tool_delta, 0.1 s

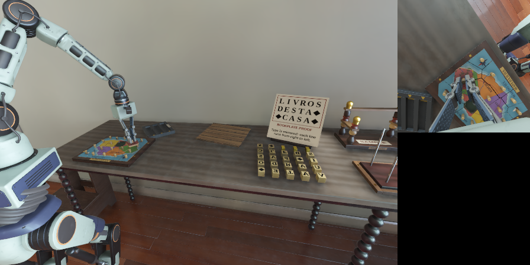R -369 402 854, 1 100 0, -62 1 -79, 11. Base. Camera 488, -3 42 91, 100 7 0

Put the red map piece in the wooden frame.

R468500500500500530496 B500500500
